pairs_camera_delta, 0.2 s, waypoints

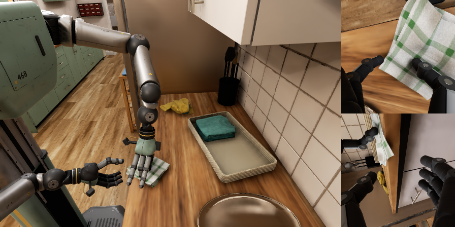R -222 242 780, 89 -1 46, -22 87 44, 72, tips 0 -46 145, 23 44 147, 0 44 147, -23 44 147. L -97 229 723, -6 97 25, 25 -22 94, 46, tips 0 32 145, 23 -101 130, 0 -32 147, -23 -100 131. Base. Camera 1524, -4 -83 -55

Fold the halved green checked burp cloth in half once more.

R: position x=+0 y=+0 z=+0 grip=+1 thumb thumb_x=+0 thumb_y=+0 thumb_z=+0 index index_x=+0 index_y=+0 index_z=+0 middle middle_x=+0 middle_y=+0 middle_z=+0 ring ring_x=+0 ring_y=+0 ring_z=+0 | L: position x=+1 y=-6 z=-4 rotation rx=-0.2 ry=+0.0 rz=+0.0 grip=+4 thumb thumb_x=+0 thumb_y=+3 thumb_z=+1 index index_x=+0 index_y=-1 index_z=-1 middle middle_x=+0 middle_y=+0 middle_z=+0 ring ring_x=+0 ring_y=-3 ring_z=-3 | base forward=+0 left=+0 turn_left=+0.0
